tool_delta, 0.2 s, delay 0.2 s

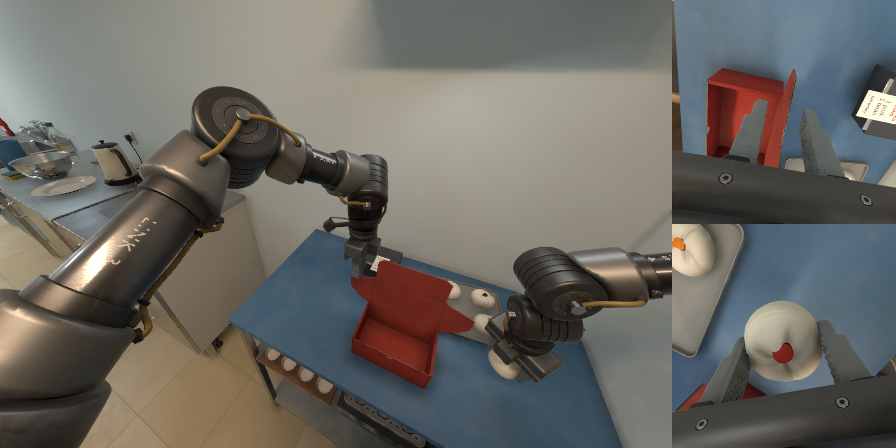R 382 539 233, 22 97 10, 35 2 -94, 60. L 63 455 432, 0 100 0, 45 0 89, 31. Base. Camera 670, 0 58 82, 100 0 0

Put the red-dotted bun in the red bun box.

R402451480500503494499 L501501501500500500500 B500500500
